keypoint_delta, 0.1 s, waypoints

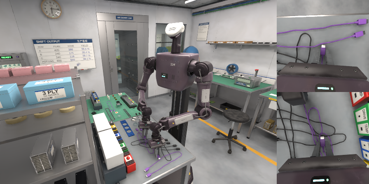R 36 734 880, -9 97 -23, -97 -14 -20, 16. L 125 776 722, 8 97 -23, -95 0 -32, 16. Base. Camera 790, -1 36 93, 100 2 0

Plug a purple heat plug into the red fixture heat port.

R476482507489498497502501509 L502492500502500504490500496 B501500500
